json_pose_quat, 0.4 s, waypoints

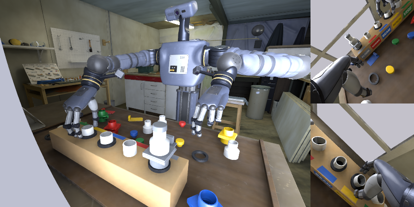R 732 -60 108, -1 0 -100, 99 17 -1, 58, tips 14 7 124, 24 80 126, 6 80 125, -10 42 58, -22 42 52. L 539 267 117, 1 0 -100, -98 21 -1, 77, tips 15 -1 124, 24 -93 126, 6 -93 125, -10 -40 66, -21 -39 59. Base. Camera 972 344 321, -82 -49 -29, -51 86 0
{"right": {"position": [0.732, -0.060, 0.108], "rotation": [0.004, -0.644, -0.765, 0.003], "gripper": 0.058, "thumb": [0.014, 0.007, 0.124], "index": [0.024, 0.080, 0.126], "middle": [0.006, 0.080, 0.125], "ring": [-0.010, 0.042, 0.058], "little": [-0.022, 0.042, 0.052]}, "left": {"position": [0.539, 0.267, 0.117], "rotation": [0.003, -0.627, 0.779, -0.005], "gripper": 0.077, "thumb": [0.015, -0.001, 0.124], "index": [0.024, -0.093, 0.126], "middle": [0.006, -0.093, 0.125], "ring": [-0.010, -0.040, 0.066], "little": [-0.021, -0.039, 0.059]}, "base": [0.000, 0.000, 0.000]}

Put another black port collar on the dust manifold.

{"right": {"position": [0.733, -0.101, 0.145], "gripper": 0.078, "thumb": [0.015, 0.000, 0.125], "index": [0.024, 0.093, 0.126], "middle": [0.006, 0.093, 0.125], "ring": [-0.010, 0.041, 0.064], "little": [-0.021, 0.039, 0.058]}, "left": {"position": [0.549, 0.267, 0.052], "rotation": [0.008, -0.640, 0.769, -0.010], "thumb": [0.015, 0.000, 0.124]}, "base": [0.000, 0.000, 0.001]}
